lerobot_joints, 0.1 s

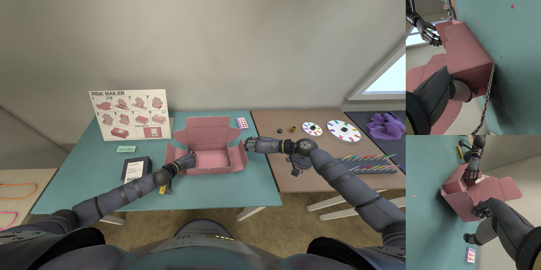R joints 12 53 -27 97 103 -47 -104, 504 -241 914, 54 21 -81, -8 98 20, 56, tips 15 11 124, 21 82 125, 4 82 125, -13 83 122, -28 84 109. L joints 13 38 -57 103 -17 -20 -15, 491 92 837, 85 7 -53, -9 100 0, 0, tips 15 -39 124, 23 -51 126, 4 -51 124, -12 -50 121, -27 -48 108. Torso joints 795. Base. Head 2 52. Camera 122 1 1499, 62 2 -79, 3 -100 0
{"right_j1.pos": 12.2, "right_j2.pos": 53.2, "right_j3.pos": -26.8, "right_j4.pos": 97.4, "right_j5.pos": 102.8, "right_j6.pos": -47.2, "right_j7.pos": -104.1, "right_grip.pos": 58, "right_thumb_x.pos": 15.0, "right_thumb_y.pos": 11.1, "right_thumb_z.pos": 124.3, "right_index_x.pos": 20.7, "right_index_y.pos": 81.6, "right_index_z.pos": 125.0, "right_middle_x.pos": 4.1, "right_middle_y.pos": 82.3, "right_middle_z.pos": 125.2, "right_ring_x.pos": -12.7, "right_ring_y.pos": 82.8, "right_ring_z.pos": 121.8, "right_little_x.pos": -27.7, "right_little_y.pos": 84.4, "right_little_z.pos": 109.2, "left_j1.pos": 12.6, "left_j2.pos": 38.3, "left_j3.pos": -57.4, "left_j4.pos": 102.7, "left_j5.pos": -17.5, "left_j6.pos": -19.9, "left_j7.pos": -14.9, "left_grip.pos": 0, "left_thumb_x.pos": 15.2, "left_thumb_y.pos": -39.0, "left_thumb_z.pos": 124.0, "left_index_x.pos": 22.6, "left_index_y.pos": -51.1, "left_index_z.pos": 126.0, "left_middle_x.pos": 3.6, "left_middle_y.pos": -51.1, "left_middle_z.pos": 123.9, "left_ring_x.pos": -12.0, "left_ring_y.pos": -50.1, "left_ring_z.pos": 121.4, "left_little_x.pos": -26.9, "left_little_y.pos": -48.5, "left_little_z.pos": 108.4, "t1.pos": 794.6, "forward.pos": 0.0, "left.pos": 0.0, "turn_left.pos": 0.0, "pan.pos": 1.9, "tilt.pos": 51.9}

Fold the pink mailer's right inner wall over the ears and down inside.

{"right_j1.pos": 11.2, "right_j2.pos": 49.7, "right_j3.pos": -26.5, "right_j4.pos": 97.5, "right_j5.pos": 106.2, "right_j6.pos": -45.8, "right_j7.pos": -106.0, "right_grip.pos": 59, "right_thumb_x.pos": 15.3, "right_thumb_y.pos": 11.4, "right_thumb_z.pos": 124.3, "right_index_x.pos": 21.3, "right_index_y.pos": 82.5, "right_index_z.pos": 125.0, "right_middle_x.pos": 4.0, "right_middle_y.pos": 82.5, "right_middle_z.pos": 125.3, "right_ring_x.pos": -12.6, "right_ring_y.pos": 82.9, "right_ring_z.pos": 121.1, "right_little_x.pos": -27.8, "right_little_y.pos": 84.6, "right_little_z.pos": 109.1, "left_j1.pos": 10.4, "left_j2.pos": 36.7, "left_j3.pos": -55.0, "left_j4.pos": 100.0, "left_j5.pos": -21.2, "left_j6.pos": -17.2, "left_j7.pos": -14.7, "left_grip.pos": 0, "left_thumb_x.pos": 18.7, "left_thumb_y.pos": -69.4, "left_thumb_z.pos": 109.1, "left_index_x.pos": 18.7, "left_index_y.pos": -32.4, "left_index_z.pos": 117.5, "left_middle_x.pos": 4.1, "left_middle_y.pos": -46.2, "left_middle_z.pos": 121.1, "left_ring_x.pos": -11.4, "left_ring_y.pos": -46.1, "left_ring_z.pos": 119.5, "left_little_x.pos": -26.9, "left_little_y.pos": -48.6, "left_little_z.pos": 108.4, "t1.pos": 793.4, "forward.pos": 0.0, "left.pos": 0.0, "turn_left.pos": 0.0, "pan.pos": 1.8, "tilt.pos": 51.9}
